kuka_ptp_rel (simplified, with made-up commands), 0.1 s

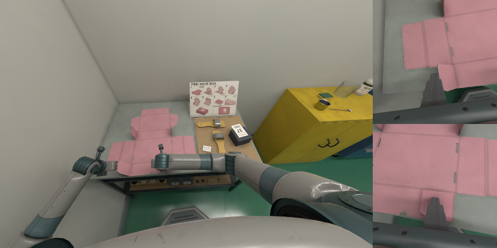R joints 35 8 -83 95 16 -85 87, 472 90 25, 35 8 -93, -4 -99 -10, 0. L joints -5 40 -13 115 29 -78 24, 477 384 68, 35 0 -94, -3 -100 -1, 0. Torso joints 914. Base. Head -8 50. Camera 127 -9 835, 64 -9 -77, -14 -99 0

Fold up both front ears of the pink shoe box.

R: GRIP(0.4)
L: PTP_REL {A1 0.22, A2 -0.69, A3 -0.07, A4 0.68, A5 0.96, A6 -0.34, A7 0.38}
